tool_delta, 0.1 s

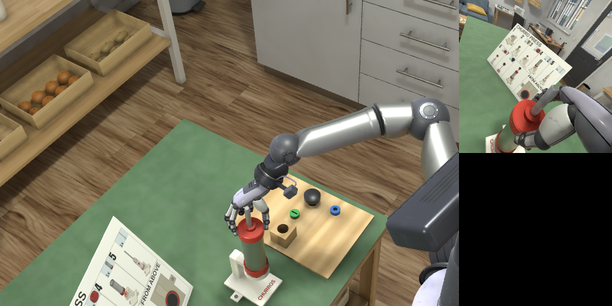R -89 1157 836, 2 94 -34, -100 1 -5, 51, tips 12 8 105, 21 72 105, 5 72 105, -8 34 50. Base. Camera 1401, -9 73 67, 99 12 0

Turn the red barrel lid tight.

R501500500483500544485t504526496i498486499m500487497r500500498 B500500500
